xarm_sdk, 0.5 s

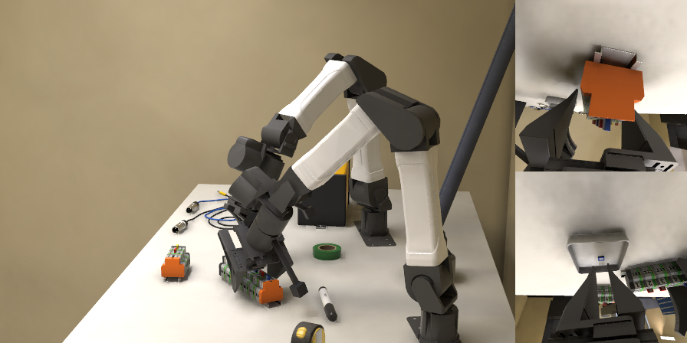R 353 -115 33, 39 20 -90, -43 90 1, 21. L 366 63 20, 30 -57 -77, 90 44 3, 75. Camera 434 1642 630, -5 -97 -24, -100 5 -1
right.set_servo_cartesian([352.8, -115.4, 33.0, 179.3, 26.1, -154.7])
right.set_gripper_position(236)
left.set_servo_cartesian([365.9, 63.5, 19.6, 178.0, 40.0, 115.1])
left.set_gripper_position(849)

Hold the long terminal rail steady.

right.set_servo_cartesian([357.5, -98.7, 105.5, 179.8, 34.8, -142.0])
left.set_servo_cartesian([351.7, 88.1, 24.4, 178.1, 41.7, 114.4])
